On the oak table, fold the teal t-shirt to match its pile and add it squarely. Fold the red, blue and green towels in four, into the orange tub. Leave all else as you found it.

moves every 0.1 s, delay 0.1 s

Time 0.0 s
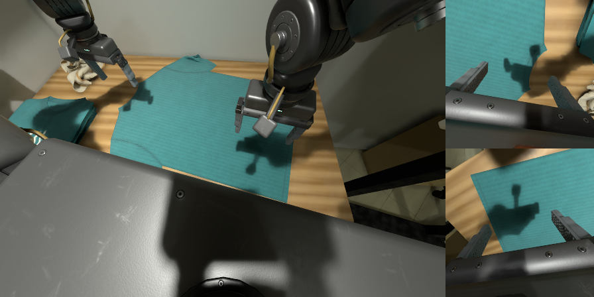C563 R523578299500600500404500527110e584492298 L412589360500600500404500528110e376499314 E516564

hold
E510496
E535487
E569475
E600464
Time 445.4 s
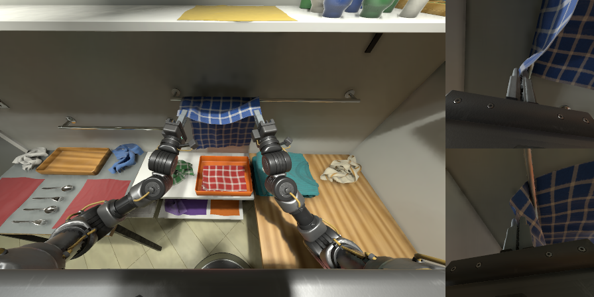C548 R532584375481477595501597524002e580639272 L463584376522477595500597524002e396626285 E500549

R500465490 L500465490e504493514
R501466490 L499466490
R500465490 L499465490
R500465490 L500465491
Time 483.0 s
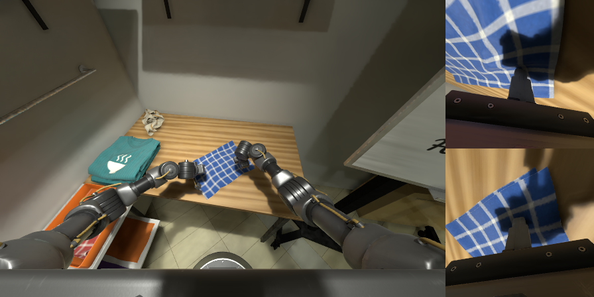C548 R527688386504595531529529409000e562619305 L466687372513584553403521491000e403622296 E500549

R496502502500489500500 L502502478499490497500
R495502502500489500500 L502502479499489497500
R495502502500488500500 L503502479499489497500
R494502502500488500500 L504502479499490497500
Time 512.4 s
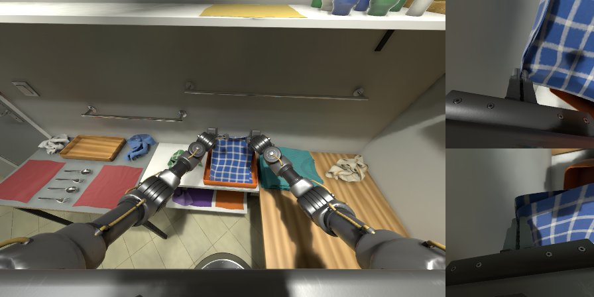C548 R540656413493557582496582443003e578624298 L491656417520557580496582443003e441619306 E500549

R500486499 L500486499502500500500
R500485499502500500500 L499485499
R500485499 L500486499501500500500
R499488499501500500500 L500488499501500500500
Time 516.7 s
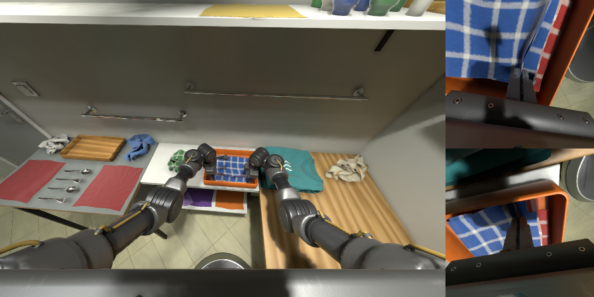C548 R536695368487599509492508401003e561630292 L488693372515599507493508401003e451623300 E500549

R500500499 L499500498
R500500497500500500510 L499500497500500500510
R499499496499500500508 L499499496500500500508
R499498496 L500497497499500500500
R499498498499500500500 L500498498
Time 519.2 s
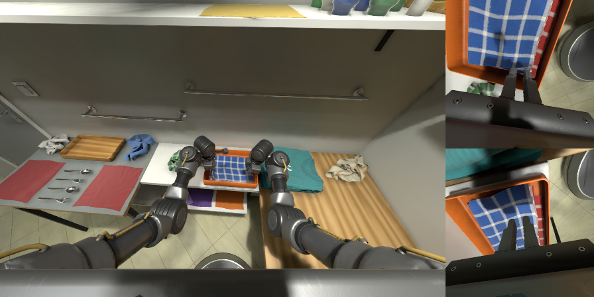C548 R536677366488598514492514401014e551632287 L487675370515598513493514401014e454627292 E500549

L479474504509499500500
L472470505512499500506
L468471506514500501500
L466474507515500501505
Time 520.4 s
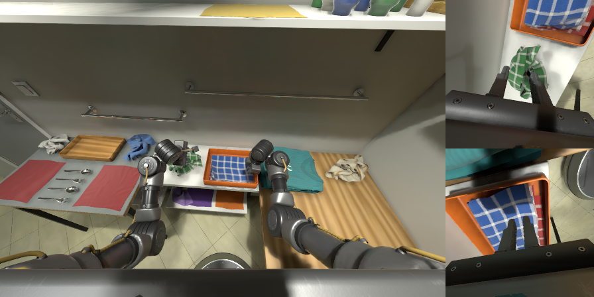C548 R536677366488598514492514401014e551632287 L454652377513579560494561421038e437638278 E500549

hold
hold
hold
hold
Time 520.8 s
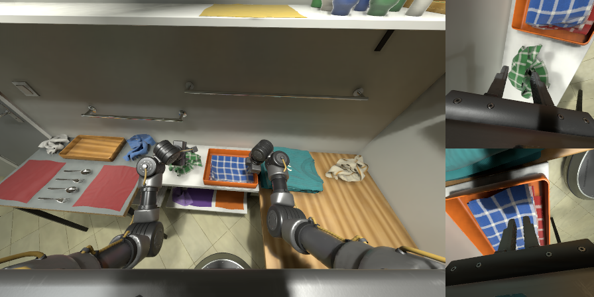C548 R536677366488598514492514401014e551632287 L453652377514578561494562422041e435639277 E500549

hold
hold
R500498499502503501500 L500499498501502502500
R499495499503507502503 L499498497503504505500
R498493498504512503500 L498496495505506508500
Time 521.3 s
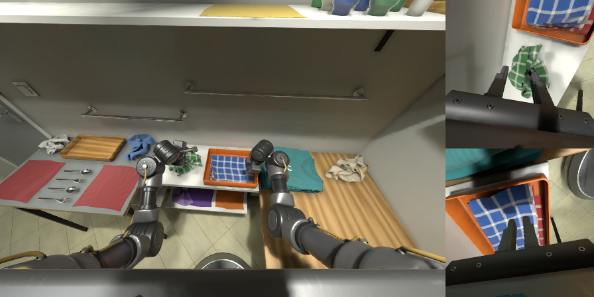C548 R536677366487598515491514401014e550632287 L453652377513578561493562422041e435639277 E500549

R497492499505515504500 L497495494506508510500
R497492498506517504500 L497496494506509510500
R498492499506517504500 L498496494506509511500
R499493499505517504500 L499496494506509511500
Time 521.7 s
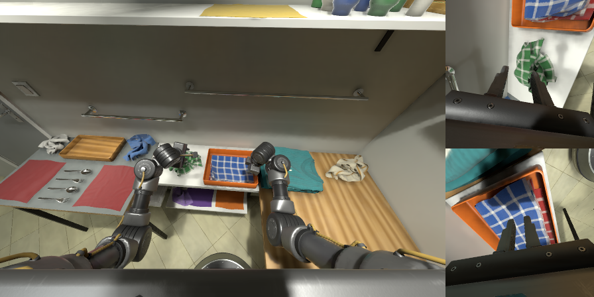C548 R535674366487596525471520406017e550635281 L453650375510575565477566428041e424639275 E500549

R499494499505517504504 L498496494506509511503
R499494500506517503500 L498496494506509510500
R498495499506517503505 L498496494507509510500
R499495500506517504500 L498496493507510510500
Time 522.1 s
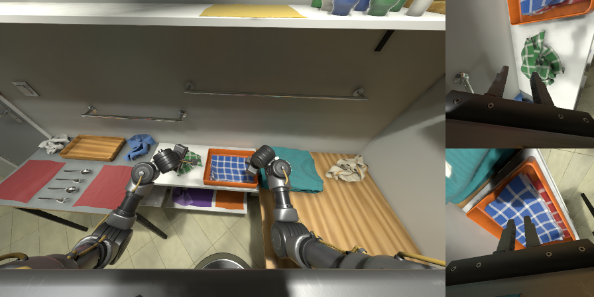C548 R535671365489593535449524418021e554638276 L452649372507570571459566438041e408636275 E500549

R498497499505516504500 L498497493506510511500
R498498499503517504500 L498497493506509511500
R499498499501517504503 L498497494507509511500
R499498499500517505500 L497498494507510511500
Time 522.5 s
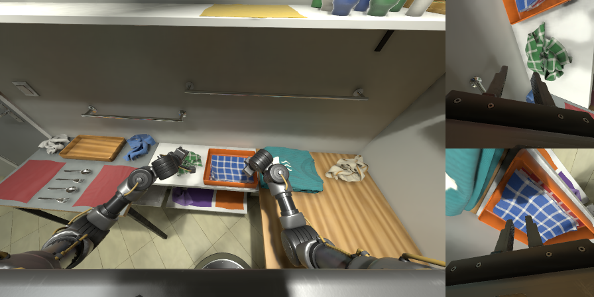C548 R534670365494590543430526434022e563640273 L451647370506565576441564450044e391627278 E500549

R498498499500517505500 L497498494506510511500e472473512
R497498500499517504500 L497497493506509511500
R498498500499517504503 L497497493507509511503
R499499500499518504500 L497498493507510511500
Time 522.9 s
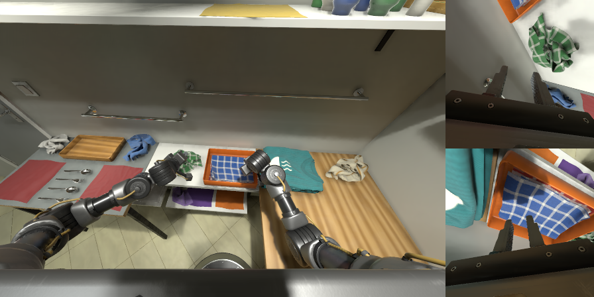C548 R533669365499590543414521453025e566640274 L450646367507559581426558465044e379616283 E500549

R499500498500518505500 L498498494507510511500
R498499499500518505500 L498498494507509511500
R498499499500518504504 L498498493507509512500
R498500499500517504500 L497498493506509512500
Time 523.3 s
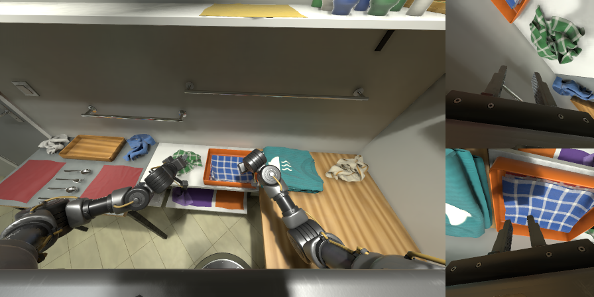C548 R532669364503590543404515476028e568639276 L449645365510552585414548481047e376612284 E500549

R498501499501517503500 L497499494506509511500
R499501499502517503500 L498499494507509511500e495498496
R499501499503518503503 L498499494507509511500
R498502499503518503500 L498499494507509511500
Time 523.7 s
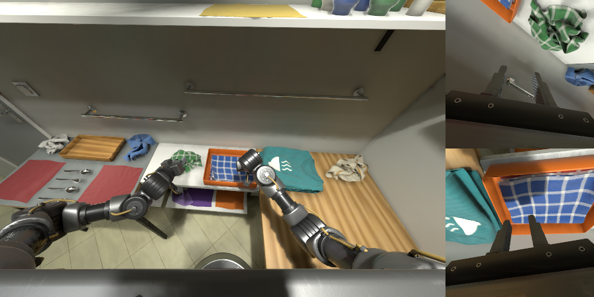C548 R532669364510590542401511500032e571637280 L448645362513546588406534496047e374612282 E500549

R498502499503518503500 L498499494507509511503
R498503499502517503500 L498499493507509511500
R498504499502517503500 L497499493507509511500
R498504499502518503500 L497500493506510511500
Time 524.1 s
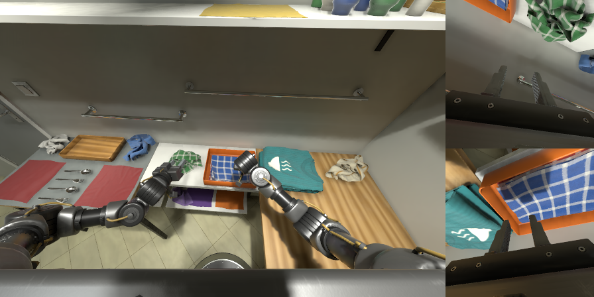C548 R531670364517589543403506525035e574634284 L447644359518540590402519511050e371611280 E500549

R498504499503517503503 L498500494506509511500
R499504499502514503500 L499500495505508509500
R500503499502509502500 L499500496504505506500
R500501499501505501500 L499500498502503503500
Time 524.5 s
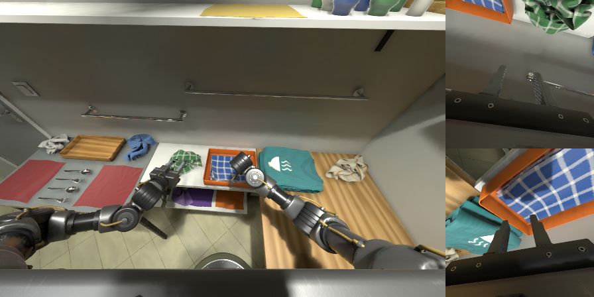C548 R530672363523588541412501547038e574632288 L446644357524535591403503524050e368609277 E500549

hold
hold
hold
hold
hold
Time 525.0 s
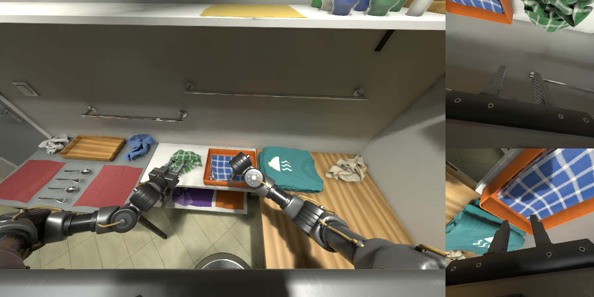C548 R530672363524588541414500551038e574632288 L446644356525534591404500527050e367608277 E500549

B501500504
B505500515
B510500530
R498501502 B515501545
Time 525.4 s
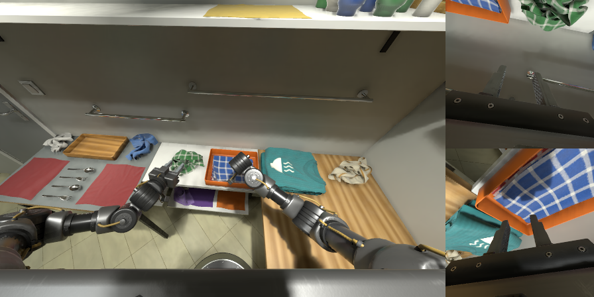C548 R530672364524588541414500551038e574632288 L445644357525534591404500527050e368608278 E500549

R497501502 L498501501 B518501556
L497501501 B521501564
L498500499 B523501570
B523502570
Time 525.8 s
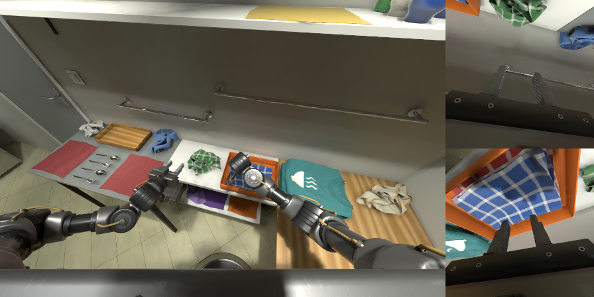C548 R530672363524588541414500551038e575632285 L445644356525534590404500527050e369608279 E500549

B523502568
R499500500 B520501559
R500500500 B517501550
B513501538
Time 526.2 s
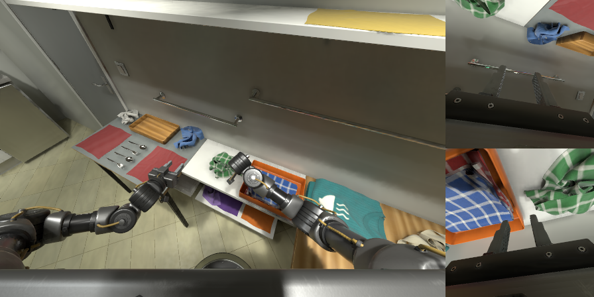C548 R530672363524588540414500551038e575632286 L445645356525534590404500527050e368608277 E500549

L502499499 B508500524
R502499498
R503499498 L503499500
L502498499
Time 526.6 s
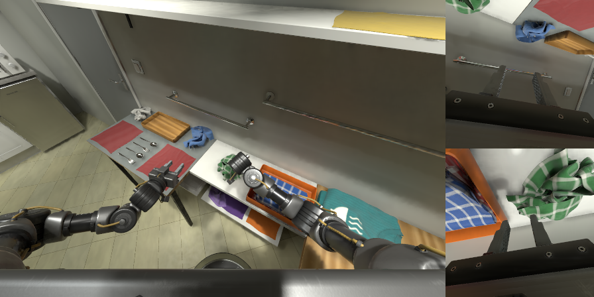C548 R530672363524588541414500551038e573632288 L446645356525534590404500527050e368608276 E500549

R501500500
hold
hold
hold
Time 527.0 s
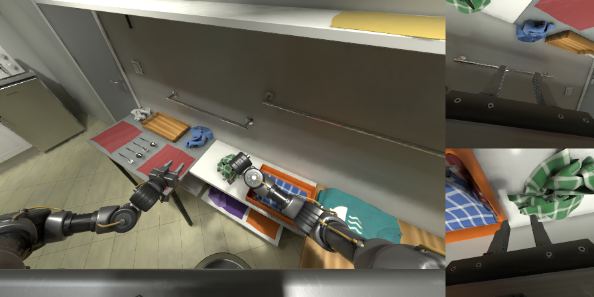C548 R530672363524588541414500551038e574632288 L446644356525534591404500527050e367608277 E500549

hold
R502500500499503502500
R503502502499507504503
R504503503498512506500
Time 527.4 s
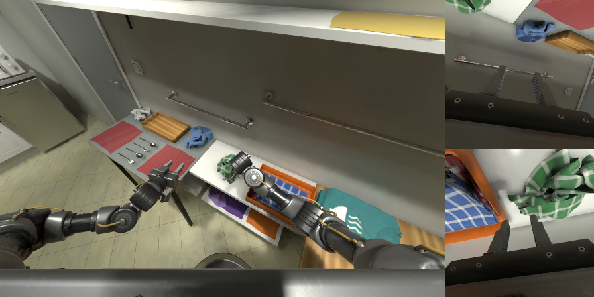C548 R530672364523589539415499553038e573632288 L446644356525534591404500527050e367608277 E500549

R504504503498515507500
R505505503497516507500
R506506504497516507500
R506507504497516508500
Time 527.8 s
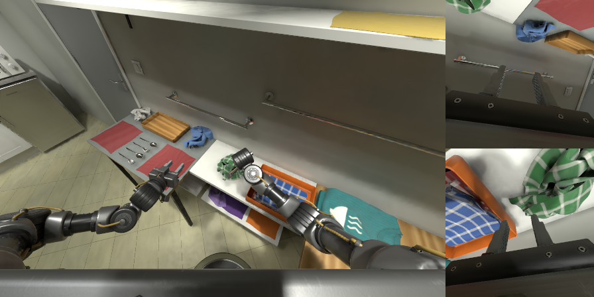C548 R532674365522592532428493569041e569633287 L446644356525534591404500527050e367608277 E500549

R506507504498516508503
R506507504498515508500
R506507504498514507500
R507508504498514507500
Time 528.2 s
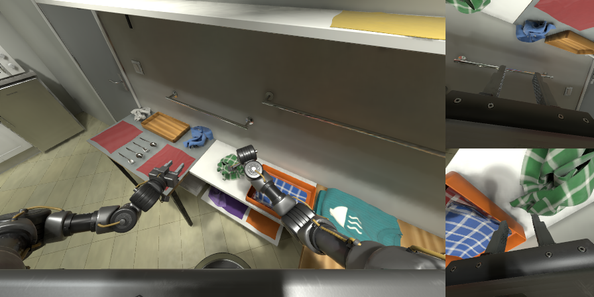C548 R535677367517596524446489583044e564633287 L446644356525534591404500527050e367608277 E500549

R507509504497515507500
R506511504497515507500
R505513504498514506503
R503516502499511505500
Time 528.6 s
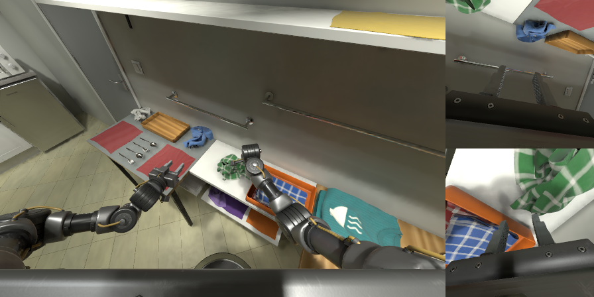C548 R537681368512598517465488593044e559633287 L446644356525534591404500527050e367608277 E500549

R501520500499508504500
R500523500
R500524500
R500523500500500500500
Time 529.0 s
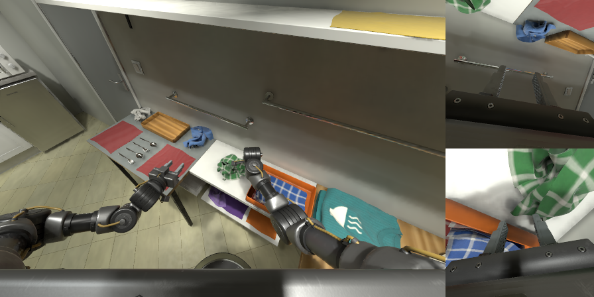C548 R538689369509598515475488596047e554633287 L446644356525534591404500527050e367608277 E500549

R500520500
R500517500
R500515500
R500512500
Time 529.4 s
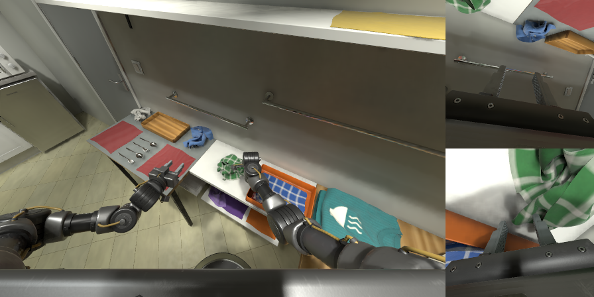C548 R538697369509599515475488596047e552632287 L446644356525534591404500527050e367608277 E500549

R500508500
R500504500
hold
hold
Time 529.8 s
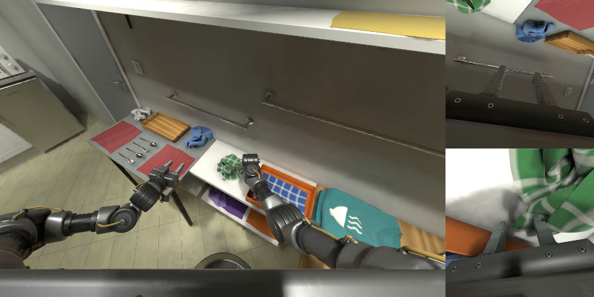C548 R538700369509599515475488596047e551632287 L446644356525534591404500527050e367608277 E500549

hold
R501500500500500500494
hold
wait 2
R500500500500500500494
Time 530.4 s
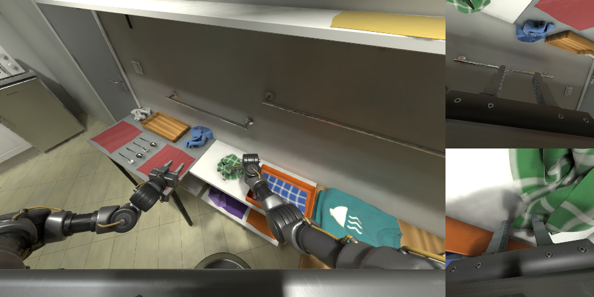C548 R538700369509599515475488596041e551632287 L446644356525534591404500527050e367608277 E500549

hold
R500501500500500500492
hold
R500500499500500500503
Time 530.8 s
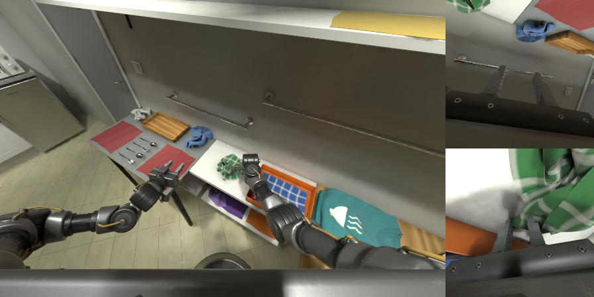C548 R538701369509599515475488596027e551632287 L446644356525534591404500527050e367608277 E500549

hold
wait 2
R500500500500500500492
hold
R500500500500500500492
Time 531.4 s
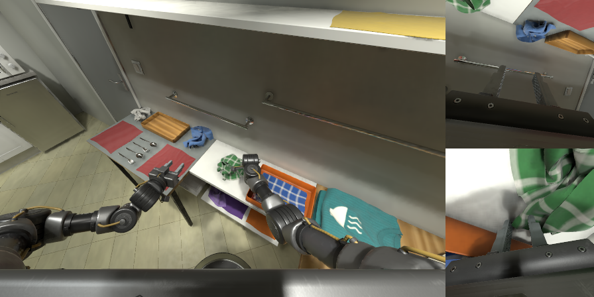C548 R538701368509599515475488596030e551632287 L446644356525534591404500527050e367608277 E500549

R500500500500500500504
hold
hold
R500500500500500500494
hold
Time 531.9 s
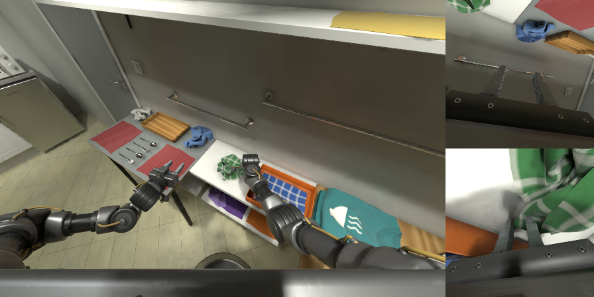C548 R538701369509599515475488596023e551632287 L446644356525534591404500527050e367608277 E500549

hold
hold
R500500500500500500494
hold
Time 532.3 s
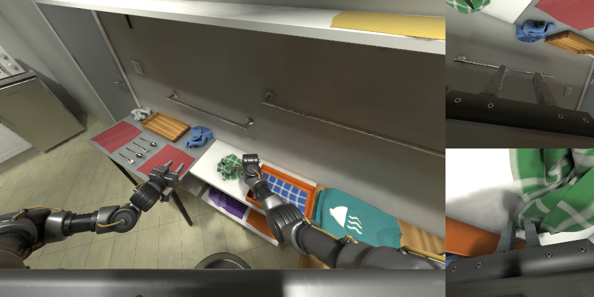C548 R538701369509599515475488596012e551632287 L446644356525534591404500527050e367608277 E500549

hold
hold
R501501500500500500494
R501501500500500500494
hold
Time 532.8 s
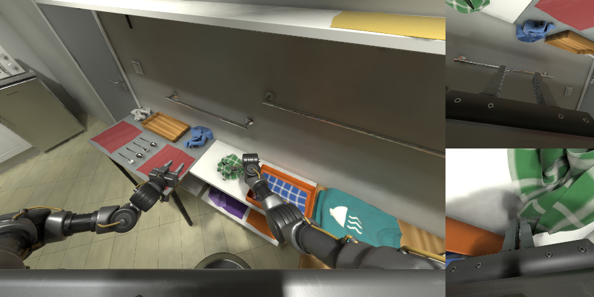C548 R538700369509598515475487596004e551632288 L446644356525534591404500527050e368608277 E500549

hold
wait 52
R500497499504500499500
R498489499508500498500
R496478500513499497500
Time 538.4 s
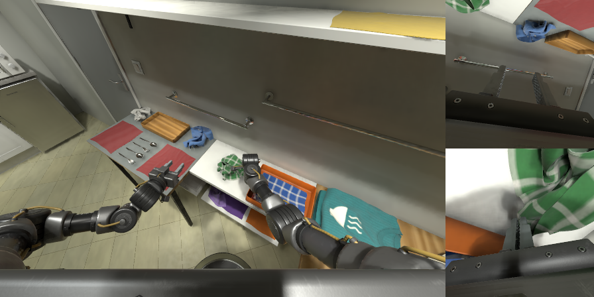C548 R538700369509598517475486596004e551633286 L446644356525534591404500527050e367608277 E500549

R495472500516499496500
R495472500518498497500
R495473500519497498500
R496476501519497499500e528507486
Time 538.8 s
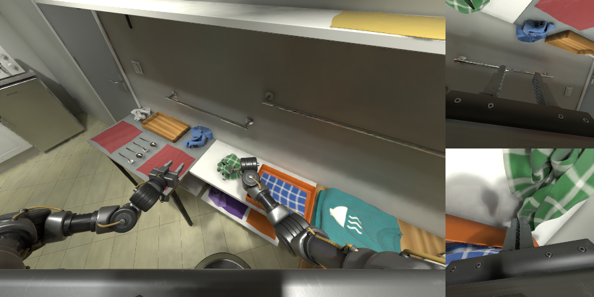C548 R536690369513592537472468591004e558637279 L446644356525534591404500527050e367608277 E500549

R497477502519496500500
R498478502519496500500
R497478501519496500500
R497477502519496500500
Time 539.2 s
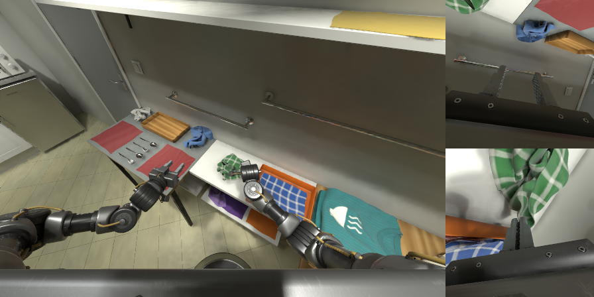C548 R535680369512579560468446578004e569640274 L446644356525534591404500527050e367608277 E500549

R497476502519496499500e519500494
R497475501518495497500
R496473500517494495500
R496471500516493493500
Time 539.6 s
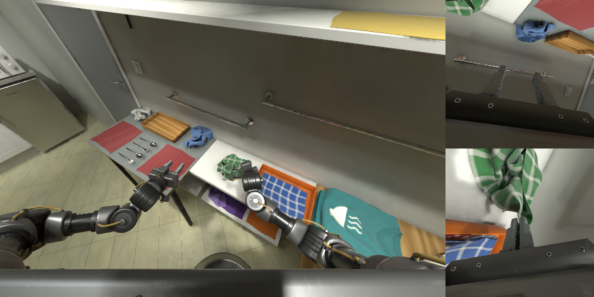C548 R534671370509561579463429560004e576640271 L446644356525534591404500527050e367608277 E500549

R496470500515493490500
R495468500514493489500e505497506
R494467500514493489500e505497507
R494467501514493489500e505497506
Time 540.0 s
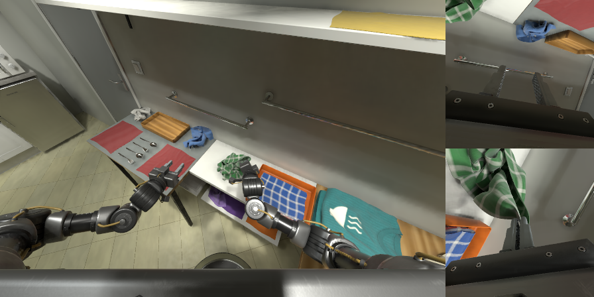C548 R532659370507543590449424540004e579639272 L446644356525534591404500527050e367608277 E500549

R494468501514493488500e505497505
R494469500514493488500e505497505
R494471499513494488500e505497505
R495474499509496486500e500498505
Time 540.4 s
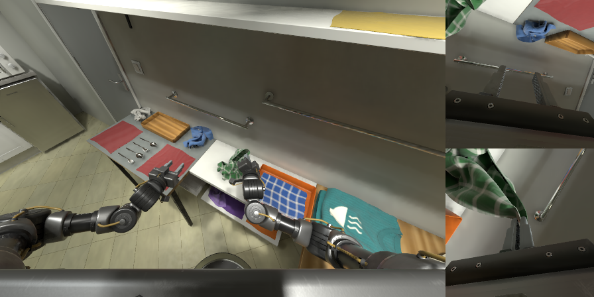C548 R529646370503524597433428520004e581638274 L446644356525534591404500527050e367608277 E500549

R496477499506498483500e493500501
R496479499505499482500e487504496
R496480499505499481500e486506492
R496480499504499481500e486506493
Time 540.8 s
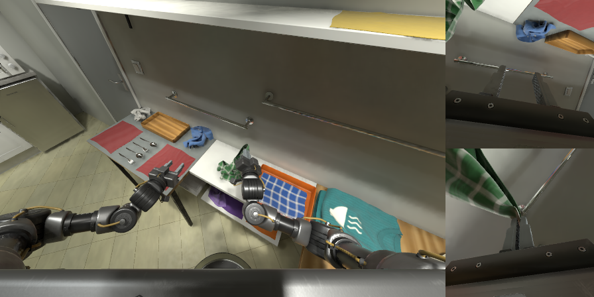C548 R528636370503514599418443510004e580638274 L446644356525534591404500527050e367608277 E500549

R497481499504500481500e489503497
R497482499504500482500e490502497
R497483499505499481500e491503495
R497483499505499482500
